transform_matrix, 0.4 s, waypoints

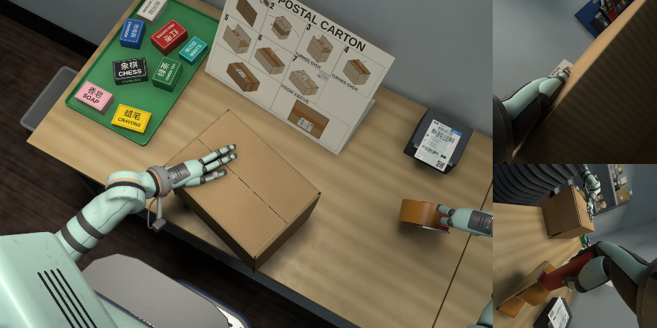R 525 -408 245, 33 14 -93, -21 97 7, 17, tips 14 23 104, 20 51 106, 3 54 106. L 385 74 160, 39 -21 -90, -79 43 -44, 24, tips 42 -88 62, 22 -121 82, 4 -129 85. Base. Camera 90 -176 1245, 31 16 -94, 49 -87 1
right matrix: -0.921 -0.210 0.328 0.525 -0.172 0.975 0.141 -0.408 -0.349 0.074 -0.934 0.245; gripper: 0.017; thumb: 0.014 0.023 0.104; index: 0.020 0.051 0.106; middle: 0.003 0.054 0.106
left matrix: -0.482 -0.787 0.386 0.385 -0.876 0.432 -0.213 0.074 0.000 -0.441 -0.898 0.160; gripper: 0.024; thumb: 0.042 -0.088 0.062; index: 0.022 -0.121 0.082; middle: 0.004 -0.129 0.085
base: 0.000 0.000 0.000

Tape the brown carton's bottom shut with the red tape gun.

right matrix: -0.926 -0.200 0.321 0.556 -0.167 0.978 0.129 -0.402 -0.340 0.066 -0.938 0.275; gripper: 0.001; thumb: 0.016 0.051 0.093; index: 0.016 0.034 0.097; middle: 0.004 0.042 0.101
left matrix: -0.486 -0.797 0.357 0.384 -0.874 0.443 -0.201 0.076 0.002 -0.410 -0.912 0.151; gripper: 0.009; thumb: 0.042 -0.087 0.063; index: 0.023 -0.113 0.089; middle: 0.006 -0.117 0.096
